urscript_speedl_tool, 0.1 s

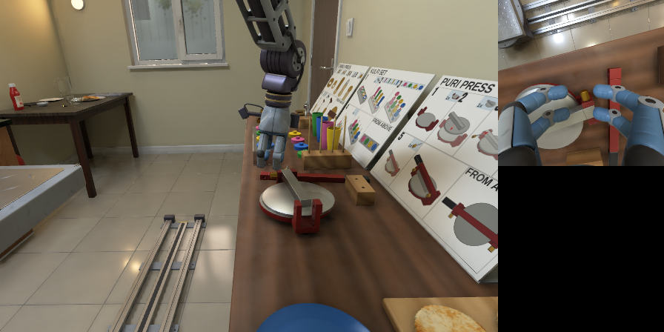R 47 262 661, -10 99 3, 23 -1 97, 33, tips 18 -25 131, 18 24 131, -18 25 130, -18 -24 131. Base. Camera 331, -1 37 93, 100 3 0

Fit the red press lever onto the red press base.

speedl(in_tool([-0.063, 0.016, -0.049, -0.12, -0.15, 1.81]), a=5)
rq_move(185)
set_thumb([0.000, 0.000, 0.000])
set_index([0.000, 0.000, 0.000])
set_middle([0.000, 0.000, 0.000])
set_ring([0.000, 0.000, 0.000])
set_base([0.000, 0.000, 0.00])
